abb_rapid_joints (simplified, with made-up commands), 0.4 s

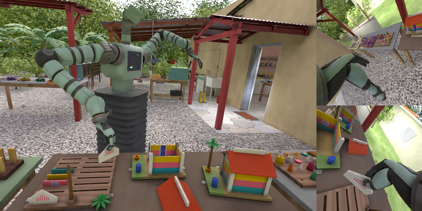R joints -38 79 -5 113 30 -36 80, 253 -517 891, -1 0 -100, 94 -35 -1, 2, tips 13 32 104, 18 46 105, 4 47 105. L joints -12 135 11 114 117 -42 49, 434 353 1231, 0 0 -100, -100 0 0, 81, tips 13 10 103, 18 -89 104, 3 -90 105. Torso joints 367. Base. Camera 679 -1042 1280, -35 90 -27, 92 38 6
T_ROB_R: MoveAbsJ [-38.5,79.2,-4.8,113.1,29.9,-35.9,79.6], v10, fine, tool0;
T_ROB_R: g_MoveTo 2.0;
T_ROB_R: Set_thumb [12.9,31.8,104.3];
T_ROB_R: Set_index [18.1,46.0,105.0];
T_ROB_R: Set_middle [4.0,46.8,104.9];
T_ROB_L: MoveAbsJ [-12.0,134.8,11.4,114.4,116.9,-42.1,49.2], v10, fine, tool0;
T_ROB_L: g_MoveTo 80.6;
T_ROB_L: Set_thumb [12.7,10.3,103.3];
T_ROB_L: Set_index [17.8,-89.0,104.3];
T_ROB_L: Set_middle [3.4,-89.5,105.2];
Set_torso [366.9];
Set_base [0.0,0.0,0.0];

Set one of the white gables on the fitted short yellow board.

T_ROB_R: MoveAbsJ [-16.3,83.6,-20.0,115.6,40.6,-39.4,69.1], v300, fine, tool0;
T_ROB_R: g_MoveTo 0.0;
T_ROB_R: Set_thumb [13.7,42.4,100.0];
T_ROB_R: Set_index [17.4,39.2,102.3];
T_ROB_R: Set_middle [4.1,42.9,103.0];
T_ROB_L: MoveAbsJ [-12.0,134.8,11.4,114.4,116.9,-42.2,49.2], v10, fine, tool0;
